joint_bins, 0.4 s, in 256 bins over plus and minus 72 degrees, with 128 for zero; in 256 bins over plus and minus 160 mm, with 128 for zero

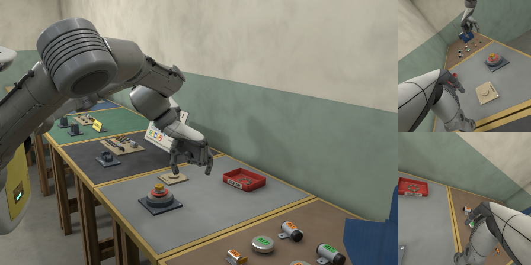R joints 127 55 -110 105 -92 67 -89, 594 -112 174, 0 1 -100, 96 -29 -1, 46, tips 12 8 133, 16 94 135, 7 47 80, -11 43 71. L joints 54 81 -29 113 109 -72 -15, 586 321 158, 1 -2 -100, -49 87 -2, 45, tips 12 -9 134, 16 -92 135, 7 -47 80, -11 -43 71. Torso joints 566. Base. Camera 420 -1002 556, 20 93 -29, 98 -22 -1

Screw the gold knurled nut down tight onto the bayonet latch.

128 130 128 127 128 128 125 112 128 128 128 128 128 128 128 128 128 128 128 128 128 128 128 128 128 128 128 110 128 128 128 128 128 128 128 128 128 128 128 128 128 128 128 128
